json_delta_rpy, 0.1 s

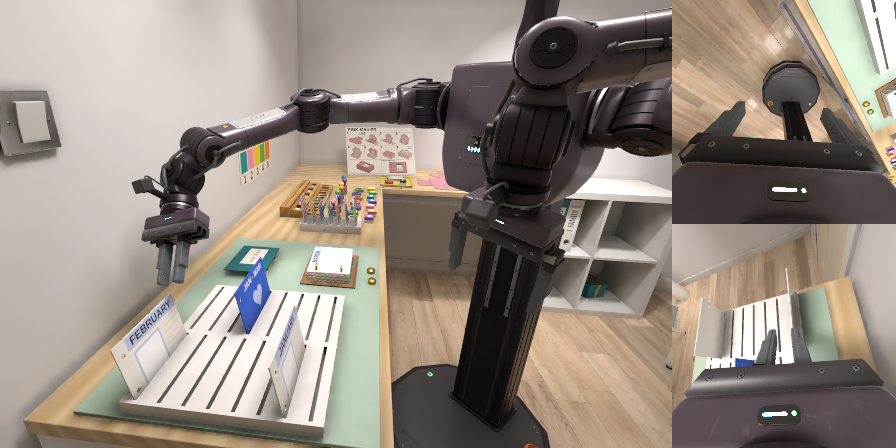R 729 -245 150, 37 62 -69, 67 -69 -27, 20. L 398 162 222, -15 -10 -98, -1 -99 10, 110. Base. Camera 839 348 465, -59 -72 -36, -78 63 3

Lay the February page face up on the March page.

{"right": {"position": {"x": 7.3, "y": 2.1, "z": 0.6}, "rotation": {"roll": -0.6, "pitch": -1.0, "yaw": 0.3}}}
